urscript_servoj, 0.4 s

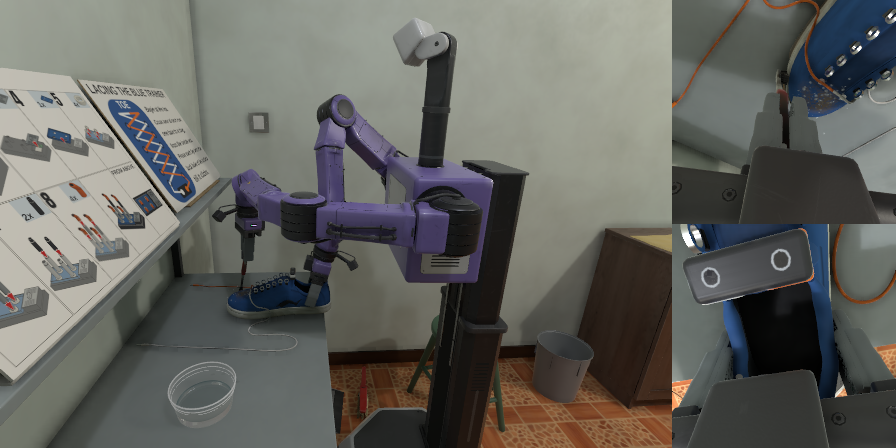R joints 137 -8 39 130 -92 -33 137, 348 -43 42, 28 1 -96, 1 -100 -1, 73. L joints 90 -4 89 61 -58 -109 -50, 535 -87 145, 6 4 -100, -49 87 0, 9. Torso joints 738. Base. Camera 321 885 567, -4 -95 -31, -100 4 2
servoj([2.3888, -0.1378, 0.6735, 2.2736, -1.5981, -0.5811, 2.3929]) # right
rq_move(57) # right
servoj([1.5743, -0.0688, 1.5616, 1.0706, -1.0190, -1.9106, -0.8768]) # left
rq_move(230) # left
set_torso([0.738])
set_base([0.000, 0.000, 0.0000])

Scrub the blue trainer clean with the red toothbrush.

servoj([2.3777, -0.1454, 0.6642, 2.2588, -1.5715, -0.5821, 2.3857]) # right
rq_move(85) # right
servoj([1.6239, 0.0487, 1.4901, 1.1832, -1.0897, -1.7492, -0.3770]) # left
rq_move(255) # left
set_torso([0.737])
set_base([0.000, 0.000, -0.0004])
